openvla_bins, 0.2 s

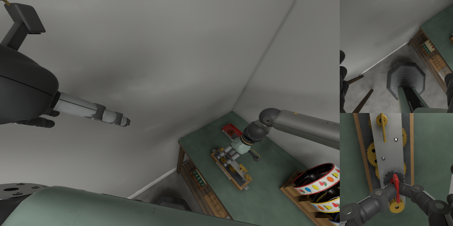R 349 241 652, -15 72 68, -85 26 -46, 0, tips 0 -8 142, 23 77 146, 0 7 146, -23 78 145. L -163 6 215, 6 30 95, 99 11 -10, 126, tips 0 76 145, 23 -74 147, 0 -74 147, -23 -74 147. Base. Camera 756, 0 -67 -74

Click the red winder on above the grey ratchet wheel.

128 124 124 128 128 128 0 128 128 128 128 128 128 128 128 128 128 128 128 129 127 129 128 128 128 255 128 128 128 128 128 128 128 128 128 128 128 128 128 128 128
